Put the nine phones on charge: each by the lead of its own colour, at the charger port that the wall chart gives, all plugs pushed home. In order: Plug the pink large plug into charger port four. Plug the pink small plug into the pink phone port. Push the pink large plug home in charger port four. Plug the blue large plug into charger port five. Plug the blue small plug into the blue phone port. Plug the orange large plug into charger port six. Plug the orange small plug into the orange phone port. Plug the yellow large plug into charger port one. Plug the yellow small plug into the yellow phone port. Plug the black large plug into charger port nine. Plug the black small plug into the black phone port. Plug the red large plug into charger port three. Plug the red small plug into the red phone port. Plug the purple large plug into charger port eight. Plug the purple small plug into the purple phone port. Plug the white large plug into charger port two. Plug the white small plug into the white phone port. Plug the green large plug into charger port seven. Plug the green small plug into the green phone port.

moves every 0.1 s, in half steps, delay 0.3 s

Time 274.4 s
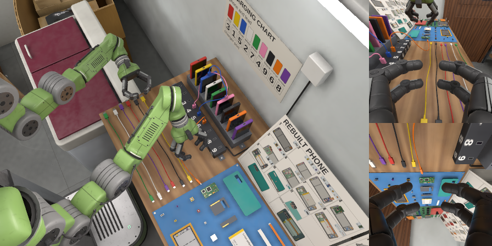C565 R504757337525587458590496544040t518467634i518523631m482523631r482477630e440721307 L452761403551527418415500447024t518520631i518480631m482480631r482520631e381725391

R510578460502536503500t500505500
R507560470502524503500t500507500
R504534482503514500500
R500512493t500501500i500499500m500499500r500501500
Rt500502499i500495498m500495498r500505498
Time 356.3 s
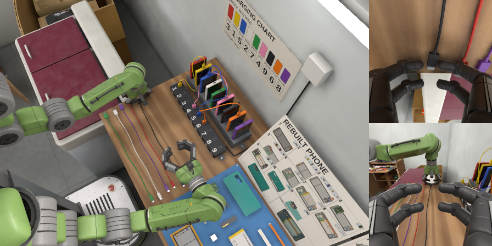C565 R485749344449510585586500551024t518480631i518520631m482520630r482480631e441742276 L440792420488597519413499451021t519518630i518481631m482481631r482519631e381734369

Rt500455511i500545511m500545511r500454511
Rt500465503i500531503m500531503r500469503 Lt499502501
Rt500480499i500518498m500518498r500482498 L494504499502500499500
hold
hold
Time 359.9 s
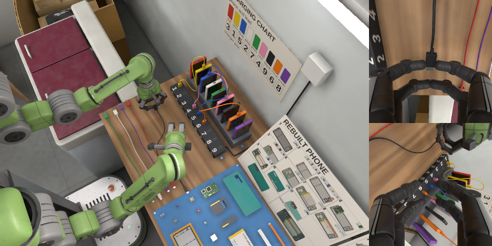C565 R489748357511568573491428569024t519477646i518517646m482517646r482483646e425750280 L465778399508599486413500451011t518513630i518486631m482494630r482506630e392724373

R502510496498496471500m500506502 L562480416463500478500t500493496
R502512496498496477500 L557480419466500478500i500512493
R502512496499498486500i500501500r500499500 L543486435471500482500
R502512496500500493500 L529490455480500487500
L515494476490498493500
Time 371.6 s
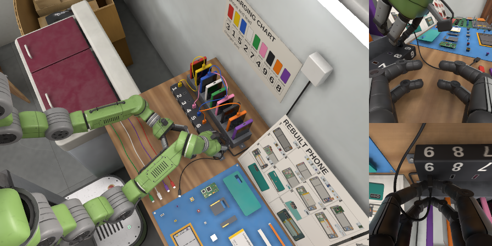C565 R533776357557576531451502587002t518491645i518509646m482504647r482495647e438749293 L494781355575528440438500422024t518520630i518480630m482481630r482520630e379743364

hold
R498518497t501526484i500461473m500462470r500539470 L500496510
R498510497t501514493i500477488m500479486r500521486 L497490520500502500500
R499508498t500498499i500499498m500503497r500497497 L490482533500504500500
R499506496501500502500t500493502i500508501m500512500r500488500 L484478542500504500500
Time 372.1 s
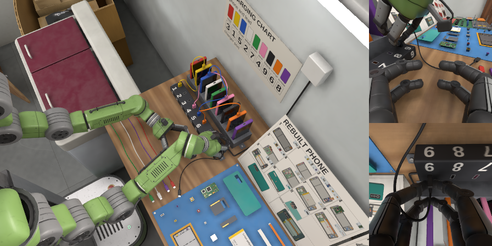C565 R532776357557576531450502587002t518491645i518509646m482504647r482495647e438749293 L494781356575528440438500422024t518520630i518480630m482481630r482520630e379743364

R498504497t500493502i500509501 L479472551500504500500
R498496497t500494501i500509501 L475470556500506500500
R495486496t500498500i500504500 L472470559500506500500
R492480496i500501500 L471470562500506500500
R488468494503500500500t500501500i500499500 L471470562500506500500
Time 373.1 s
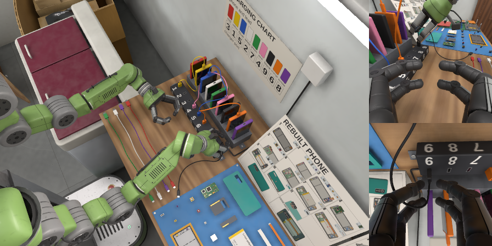C565 R528768355556576532450500587018t518483647i518517646m482516647r482484647e436749291 L482767385570527434431500428024t518520630i518480630m482481630r482520630e381737375

R417482520 L462480546500504500500
R439490516 L467486535500504500500
R469498509 L482492519
hold
hold
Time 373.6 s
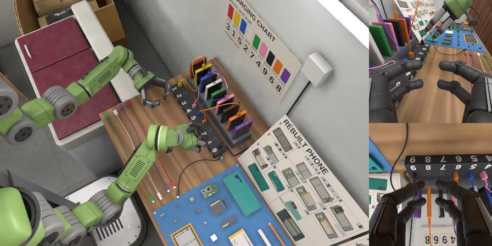C565 R508761359556576532450500587017t518483647i518517646m482516647r482483647e426751289 L471761399568527431429500430024t518520630i518480630m482481630r482520630e381734382

Re506506508
R498498497 L498498497
hold
hold
hold
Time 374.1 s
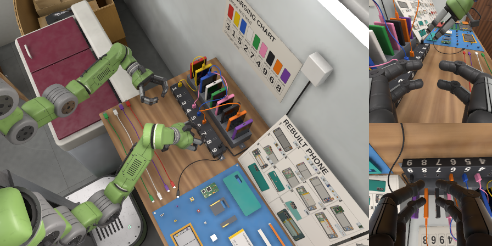C565 R507761359556576532450500587017t518483647i518517646m482516647r482483647e426751290 L471761399567527431428500430024t518520630i518480630m482481630r482520630e381734383

hold
R500500497 L499498496
hold
hold
L499500498
hold
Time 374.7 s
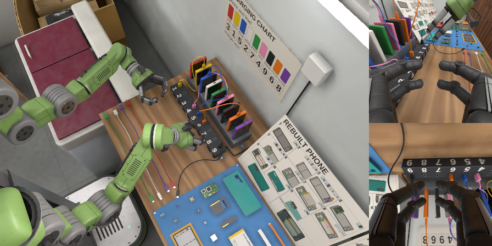C565 R507761359556576532450500587017t518483647i518517646m482516647r482483647e426751290 L471761399567527431428500430024t518520630i518480630m482481630r482520630e381734383

Rt500497501i500503501m500503501r500497501
Rt500484504i500516504m500517504r500484504
Rt500463505i500537505m500537505r500463504
Rt500452500i500548500m500549500r500451499
Rt500460496i500543496m500542496r500457496
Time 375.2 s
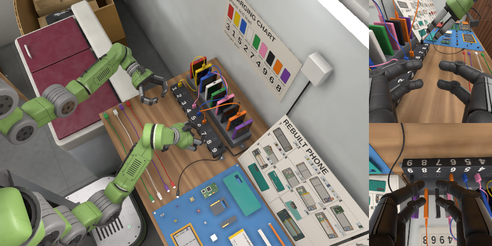C565 R507761359556576532450500587026t518479648i518520648m482520648r482480648e426751290 L471761399567527431428500430024t518520630i518480630m482481630r482520630e381734383

Rt500477495r500474495
Rt500490497
hold
hold
hold
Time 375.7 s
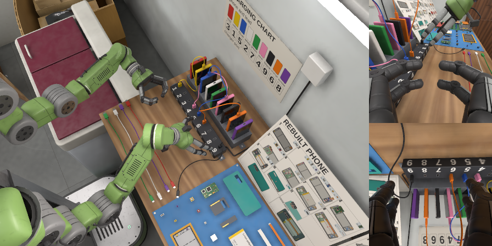C565 R507761359556576532450500587126t518427647i518573647m482573647r482427647e426751290 L471761399567527431428500430024t518520630i518480630m482481630r482520630e381734383

R496490491501514502500t500511500i500495500m500495500r500505500 L491496492500506500500
R492478483504528502500t500513500i500489500m500490500r500511500 L479496486500512500500
R488466474505546504500t500511500i500489500m500489500r500511500 L458492477500524500500
R483458465506560505500t500507499i500490499m500490499r500510499e507486530 L441490472500532500500
R483460460508568507500t500506500i500490499m500490499r500510499e512484536 L445492477502530499500
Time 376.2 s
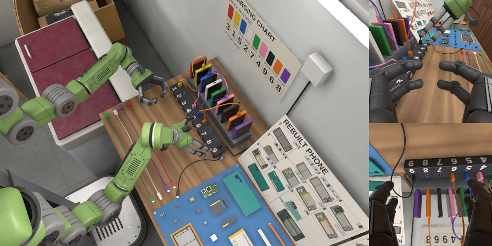C565 R506758357559577525463498593113t518437647i518566647m482566647r482434647e426751290 L468761397563527427424500435024t518520630i518480630m482481630r482520630e381733383

R484472459508572507500t500505500i500489500m500490500r500510500 L458496484500522500500
R485482461508572507500t500505500i500488500m500489500r500511500 L477498490
R487490460506572508500t500506500i500488499m500488499r500512499
R486494458506572508500t500507500i500488495m500489496r500511496
R486494458508572507500t500508500i500488489m500488490r500512490
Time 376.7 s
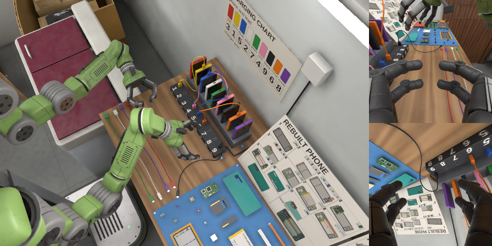C565 R502751347561579496519491598091t518445647i518552647m482552647r482448647e428746298 L457760393549527417414500449024t518520630i518480630m482480630r482520630e381730384

R487494460508570507500t500508499i500487485m500487485r500513485
R488496461508568507500t500508495i500489489m500489488r500511488
R487502460508568507500t500509492i500490494m500490493r500510493
R486506455508570507500t500509488i500490498m500490498r500510498
R488514454508570507500t500512488i500489499m500489499r500511499
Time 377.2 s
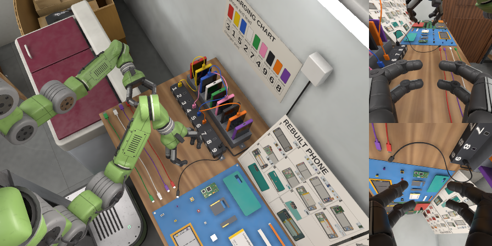C565 R498750336543584467574488566059t518457645i518531632m482532633r482468633e430732301 L457760393548527417413500450024t518520630i518480630m482480630r482520630e381729384

R486522455508570507500t500510492i500495500m500495500r500505500
R487526457508570507500t500508496i500495500m500495500r500505500
R486528455508572507500t500506499
R486532455508570507500t500505500i500498500e525474484
R486540455509568506500t500507500e523498480
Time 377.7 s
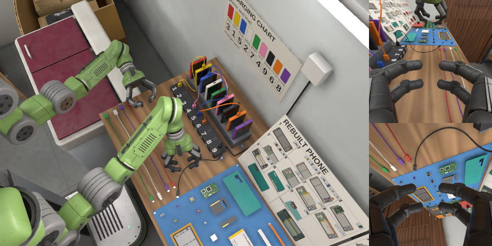C565 R494755324511589455599491506032t518472631i518520631m482521631r482479631e434710297 L457760393548527417413500450024t518520630i518480630m482480630r482520630e381729384

R489560456508566507500t500504499i500496498m500496498r500504498e520520477
R489582458506562505500t500501500i500499500m500499500r500501500
R490578467505548504500t500501499i500499499m500498499r500502499
R493556478504532502500t500502501i500502501m500502501r500498501
R495532486503518500500
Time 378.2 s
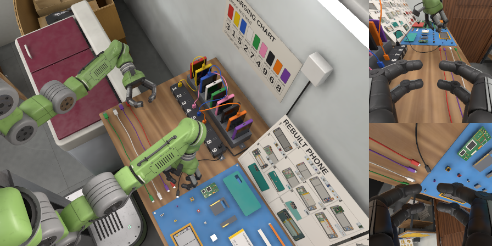C565 R490770313479591464584498446021t518480630i518516630m482517630r482483630e440711292 L457760393548527417414500450024t518520630i518480630m482480630r482520630e381730384

hold
Rt500501500
hold
Ri500499500m500499500r500501500
R496502495503492500500 L499498498
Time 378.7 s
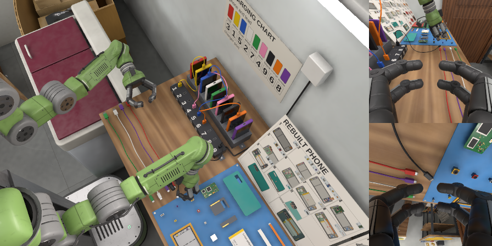C565 R489778311473591470575500434020t518482631i518518631m482518631r482482631e440714289 L457760393548527417413500450024t518520630i518480630m482480630r482520630e381730384

R494508492504482499500
R493512488508474497500
R492514486509470496500
R492514486509468496500
R492516486509466496500
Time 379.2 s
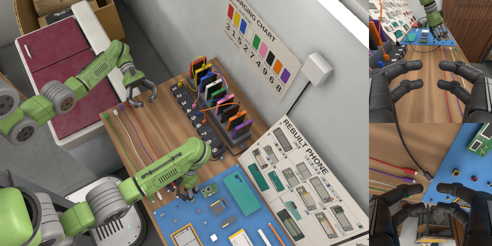C565 R489780309479593470584501445019t518482631i518517631m482517631r482483631e437718288 L457760393548527417413500450024t518520630i518480630m482480630r482520630e381730384

R492516486509466496500
R492516486509466496500
R492516486509468496500
R492516486509468496500
R494516489508474497500
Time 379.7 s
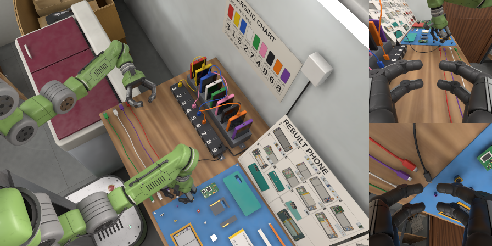C565 R487784306490596473596501471019t518482631i518517631m482517631r482483631e428727282 L457760393548527417413500450024t518520630i518480630m482480630r482520630e381730384

R496520491504484499500
R496522495503492500500
R499522498
R498518501
R497514500
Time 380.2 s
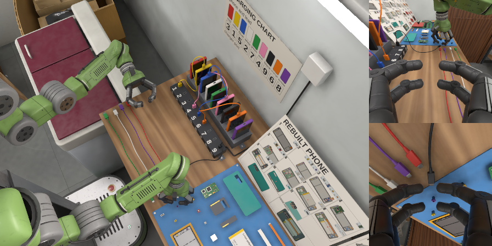C565 R486789304497597478600501490019t518482631i518517631m482517631r482483631e422734278 L457760393548527417413500450024t518520630i518480630m482480630r482520630e381730384

R498510497
hold
Ri500501501
hold
hold
